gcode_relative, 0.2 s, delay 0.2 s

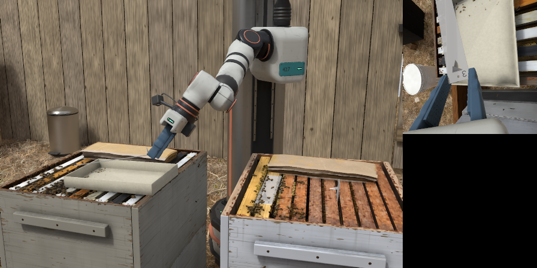R 397 -640 681, -13 -58 -80, -81 53 -25, 39. Camera 1416 -1017 987, -87 43 -23, 45 90 0

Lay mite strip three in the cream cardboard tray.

G91 G1 X0.0 Y0.0 Z0.0 A0.0 B0.0 C0.0 S30.0
